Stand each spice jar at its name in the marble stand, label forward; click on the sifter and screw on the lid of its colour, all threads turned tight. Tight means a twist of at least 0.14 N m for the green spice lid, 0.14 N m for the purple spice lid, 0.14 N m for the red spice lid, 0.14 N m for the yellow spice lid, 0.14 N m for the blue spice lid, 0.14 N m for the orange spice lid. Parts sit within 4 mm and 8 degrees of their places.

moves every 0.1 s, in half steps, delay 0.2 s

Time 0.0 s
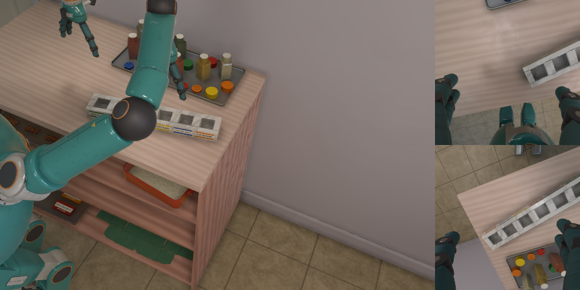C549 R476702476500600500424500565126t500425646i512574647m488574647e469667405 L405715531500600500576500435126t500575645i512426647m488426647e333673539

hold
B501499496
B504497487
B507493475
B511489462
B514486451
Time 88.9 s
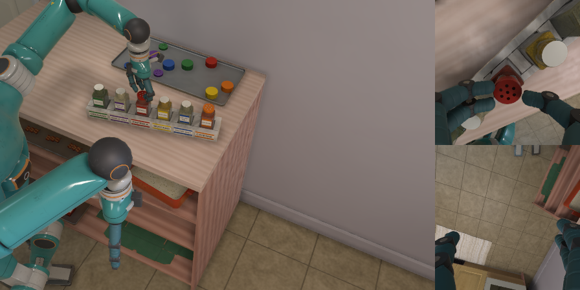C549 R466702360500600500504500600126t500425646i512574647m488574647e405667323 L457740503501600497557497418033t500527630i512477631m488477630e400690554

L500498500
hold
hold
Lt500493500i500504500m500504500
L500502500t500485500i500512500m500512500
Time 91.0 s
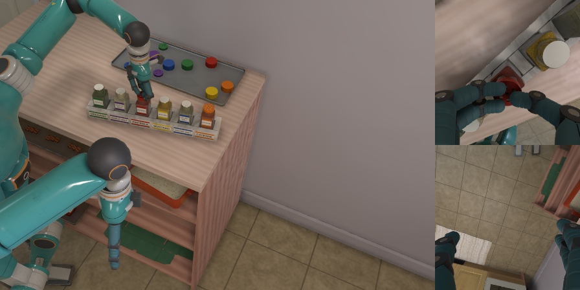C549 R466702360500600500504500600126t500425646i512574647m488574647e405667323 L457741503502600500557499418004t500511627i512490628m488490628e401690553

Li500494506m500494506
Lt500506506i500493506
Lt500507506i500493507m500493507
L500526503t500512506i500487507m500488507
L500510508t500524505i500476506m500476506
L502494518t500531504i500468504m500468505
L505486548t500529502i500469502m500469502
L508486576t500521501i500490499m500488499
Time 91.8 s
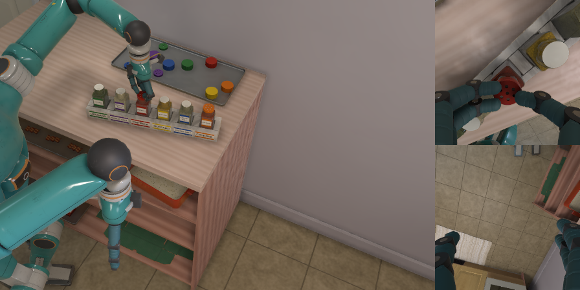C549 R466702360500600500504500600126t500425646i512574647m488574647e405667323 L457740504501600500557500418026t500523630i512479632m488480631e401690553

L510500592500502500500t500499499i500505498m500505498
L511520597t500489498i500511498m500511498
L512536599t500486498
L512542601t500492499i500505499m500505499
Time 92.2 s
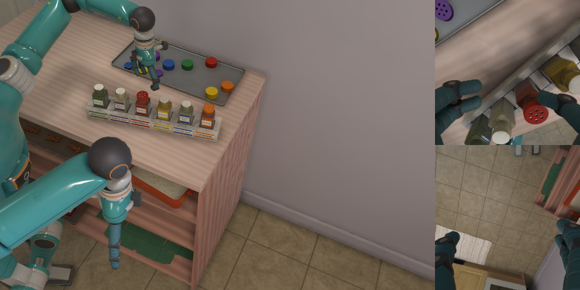C549 R466702360500600500504500600126t500425646i512574647m488574647e405667323 L459740521500600500557500418062t500542631i512464632m488463632e395692556

L511546603500502500500
L512548601t500499501
L511548597t500499500
L509542587503502500500
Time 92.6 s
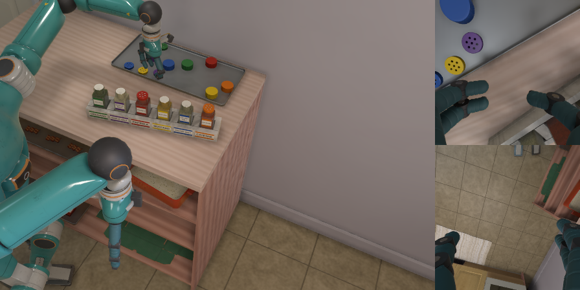C549 R466702360500600500504500600126t500425646i512574647m488574647e405667323 L461749543499600500556500417045t500532630i512470631m488470631e389695560

L508530565
L506522541
L504512520
hold
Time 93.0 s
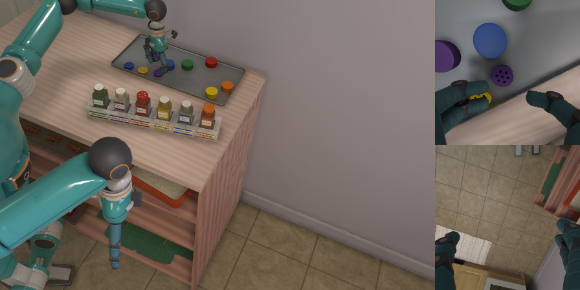C549 R466702360500600500504500600126t500425646i512574647m488574647e405667323 L462757560499600500555501417044t500531630i512470631m488470631e388697560

L500500500
hold
hold
L500512500
L499524499
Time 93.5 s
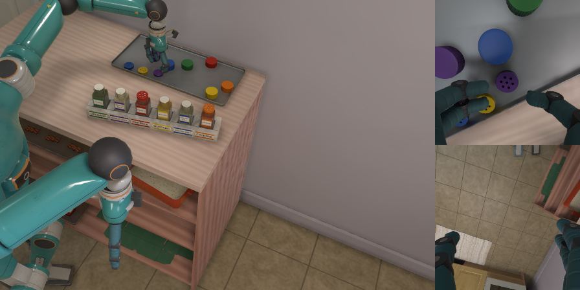C549 R466702360500600500504500600126t500425646i512574647m488574647e405667323 L463758562499600501555501417044t500531630i512470631m488470631e389697560

L499536499
L500540500499500499500
L501534499
L500524500
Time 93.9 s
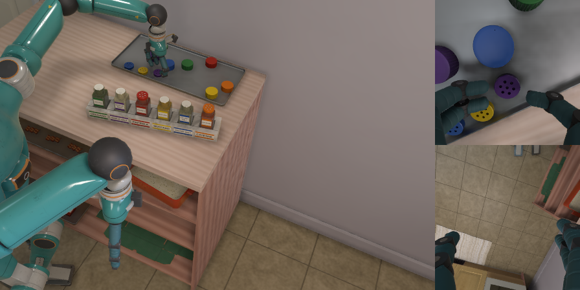C549 R466702360500600500504500600126t500425646i512574647m488574647e405667323 L463764562499600501555501417044t500531630i512470631m488470631e389698561

L500514500
hold
hold
Lt500495500i500504501m500504501
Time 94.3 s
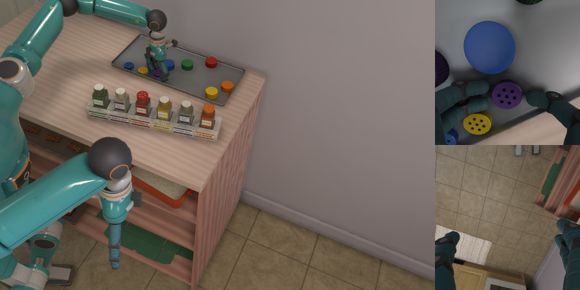C549 R466702360500600500504500600126t500425646i512574647m488574647e405667323 L463768562500600500555500417043t500531630i512471630m488470630e389699561

Lt500494500
Li500505501m500505501
Lt500497500i500505500m500505500
Lt500498500i500505500m500505500
Lt500498500i500505500m500505500
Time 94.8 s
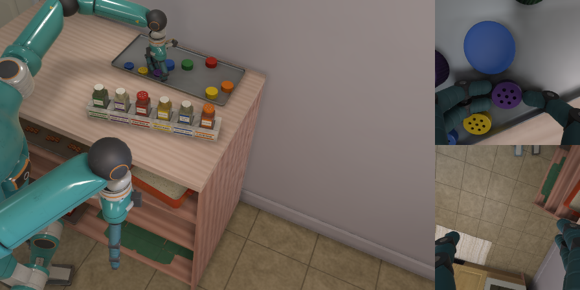C549 R466702360500600500504500600126t500425646i512574647m488574647e405667323 L463768562500600500555500417035t500526630i512474630m488474630e389699561

Lt500502500i500500501m500500501
Lt500499498i500502499m500502499
Lt500495497i500504498m500504498
Lt500491496i500506497m500506497
Li500506498
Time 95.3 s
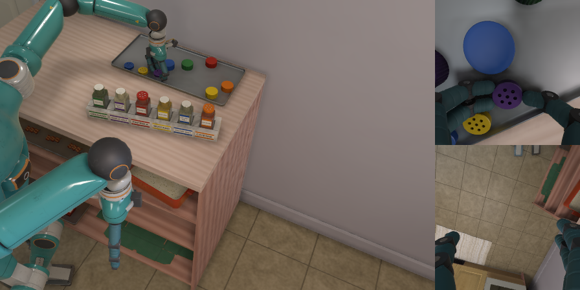C549 R466702360500600500504500600126t500425646i512574647m488574647e405667323 L463768562500600500555500417032t500526629i512477630m488477630e389699561

Lt500492497i500507498m500507498
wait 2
L497480492t500493498m500506498
L492458482t500494498i500506498
L483444462m500505498
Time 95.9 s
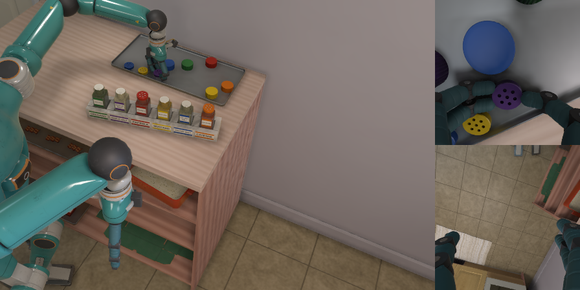C549 R466702360500600500504500600126t500425646i512574647m488574647e405667323 L463768562500600500555500417029t500524628i512478630m488478630e389699561

L474438440500498500500t500495499i500505499
L466436425m500505499
L463440416
L461446409t500495498
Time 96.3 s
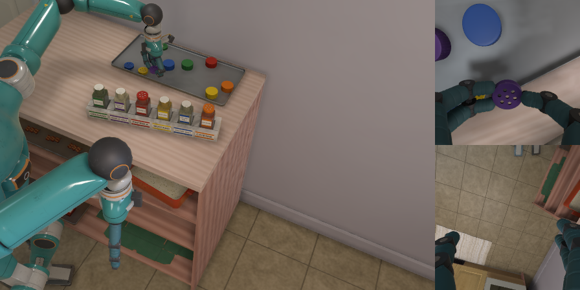C549 R466702360500600500504500600126t500425646i512574647m488574647e405667323 L459757553500600500556500417029t500524629i512478630m488478630e385697561

L458448404499498501500m500504498
L455448401i500504498
L455448398
L457450400
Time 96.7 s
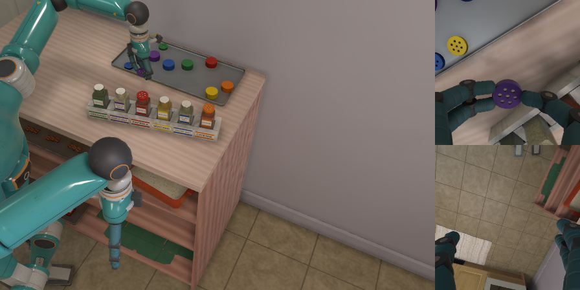C549 R467702360500600500504500600126t500425646i512574647m488574647e405667323 L451744534501600501556500417029t500525629i512478631m488478631e382695561

L461456409499498501500
L471468432
L480478454
L491488478
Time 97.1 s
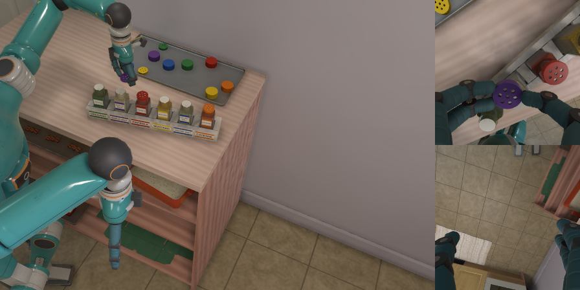C549 R466702360500600500504500600126t500425646i512574647m488574647e405667323 L441734512501600501557500418029t500525629i512478630m488478630e387693560

hold
hold
hold
L499512501
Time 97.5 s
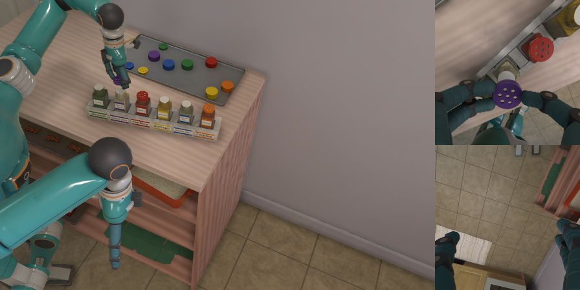C549 R466702360500600500504500600126t500425646i512574647m488574647e405667323 L439731506501600501558500418029t500525629i512478630m488478630e390692559

L499524501
L500532503
L500536503
L500536500
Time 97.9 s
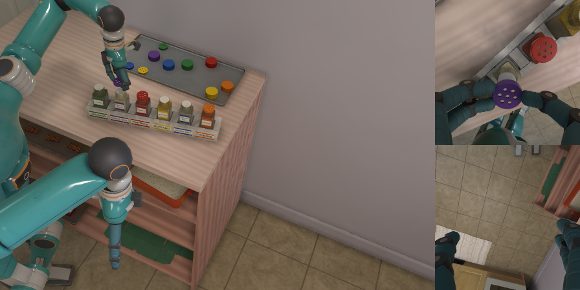C549 R466702360500600500504500600126t500425646i512574647m488574647e405667323 L439733506501600500558500418029t500525629i512478630m488478630e389692559

L500532500
L500524500
L500516500
L500508500
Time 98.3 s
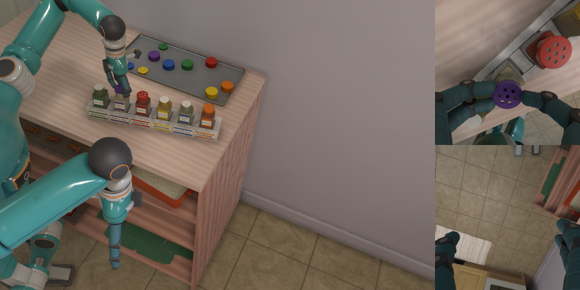C549 R467702360500600500504500600126t500425646i512574647m488574647e405667323 L439741507500600501558500418029t500525629i512478630m488478630e388694560

Lt500496499
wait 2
L500500500t500498499i500502499m500502499
L500496500t500500499i500500501m500500501
L500492500t500501500i500498500m500498500
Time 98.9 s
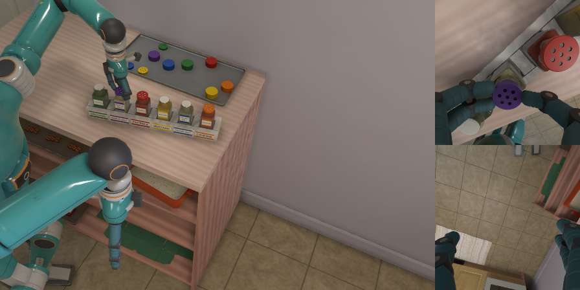C549 R466702360500600500504500600126t500425646i512574647m488574647e405667323 L439743507501600501557500418030t500525629i512478630m488478630e387694560

L500490500t500502500i500497500m500497500
L500484500t500504500i500496500m500496500
L500482500501500501500i500497500m500497500
L501488499t500502500i500497500m500497500
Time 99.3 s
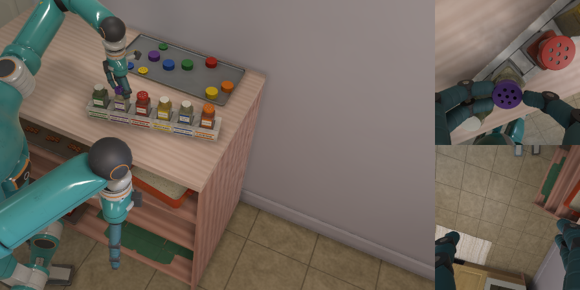C549 R466702360500600500504500600126t500425646i512574647m488574647e405667323 L439741507501600500558500418034t500527629i512476631m488476630e387694560

hold
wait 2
Lt500493500i500504500m500504500
L500502500t500486500i500512500m500512500
Li500512500m500512500
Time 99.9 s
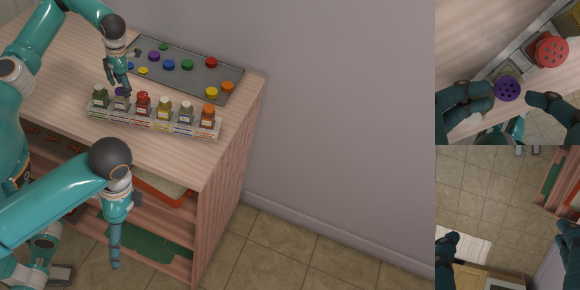C549 R466702360500600500504500600126t500425646i512574647m488574647e405667323 L439739506500600501558501418040t500529629i512472631m488473630e388693559

L499504501t500491500i500511500m500511500
Lt500495500i500505500m500505500
L500502500t500505499i500502499m500502499
L500502500t500497496i500508496m500508496
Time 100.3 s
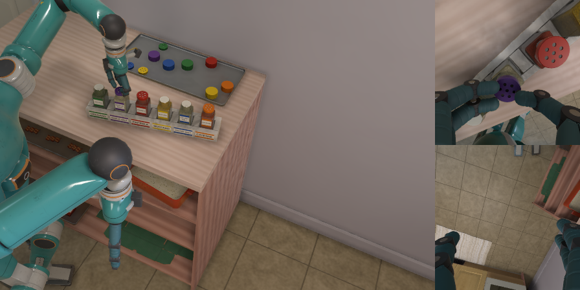C549 R467702360500600500504500600126t500425646i512574647m488574647e405667323 L439739506500600501558501418015t500516629i512484631m488484631e388693559

L500504500t500498500i500502500m500502500
L500506500t500493497i500505498m500505498
L500506500t500499502i500498502m500498502
L500510500
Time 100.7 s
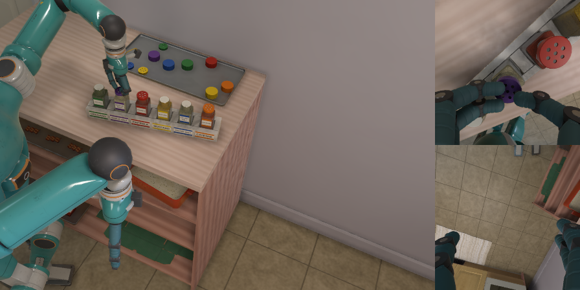C549 R467702360500600500504500600126t500425646i512574647m488574647e405667323 L439740507500600501558501418008t500515627i512490629m488490629e388694559

L500514500
L500518500m500497502
L500524500t500502502i500497502
L500526500t500502503i500497503m500496503
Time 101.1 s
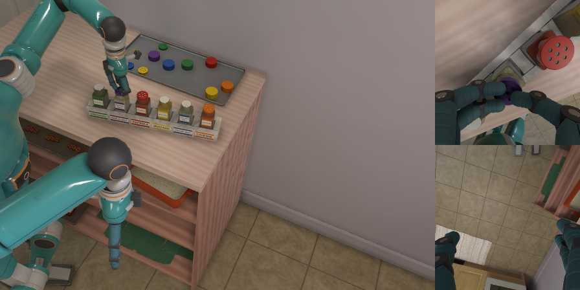C549 R466702360500600500504500600126t500425646i512574647m488574647e405667323 L439741507500600501558501418005t500512628i512490629m488490629e388694560

L500528500t500503504i500496504
Lm500496504
Lt500501502i500498502m500498502
Lt500497500i500501501m500501501
L499528501t500494499i500504500m500504500
L500524503t500494498i500505500
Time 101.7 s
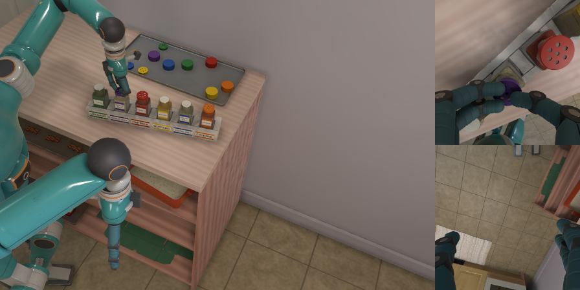C549 R466702360500600500504500600126t500425646i512574647m488574647e406667323 L439741506501600501558500418005t500512627i512489628m488489628e388694560

L500504506t500501501i500499502m500499502
L501484517t500514505i500488504m500488504
L499472548500496500500t500522506i500481504m500481504
L494470579499492499500t500519504i500483502m500483502
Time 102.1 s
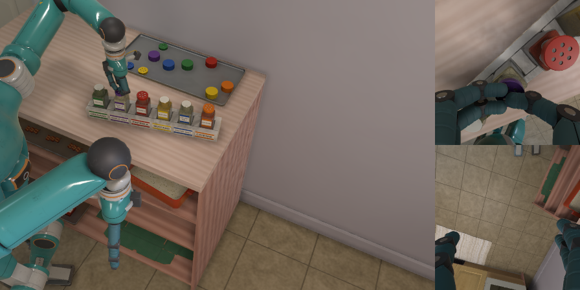C549 R466702360500600500504500600126t500425646i512574647m488574647e406667323 L438742507500600501558501418000t500507625i512492626m488492626e388694560

L492490599499492499500m500489501
L494512609500492500500
L496528613503490500500e438508508
L496538613503490500500t500500499
